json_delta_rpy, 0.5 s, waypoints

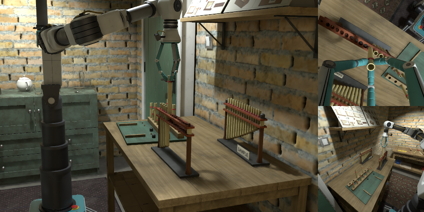R 495 -465 1154, 1 1 -100, -7 100 1, 12, tips 0 -13 198, 10 7 199, -11 6 199. Base. Camera 66 -1854 1333, 26 94 -20, 96 -26 1

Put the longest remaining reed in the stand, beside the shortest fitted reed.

{"arm": {"position": {"x": 0.5, "y": 0.0, "z": -77.5}, "rotation": {"roll": 0.4, "pitch": -0.4, "yaw": 0.0}, "grip": 0.00, "thumb": {"thumb_x": 0.0, "thumb_y": 10.2, "thumb_z": -3.3}, "index": {"index_x": -14.6, "index_y": -7.7, "index_z": -6.0}, "middle": {"middle_x": 15.7, "middle_y": -7.4, "middle_z": -6.0}}}
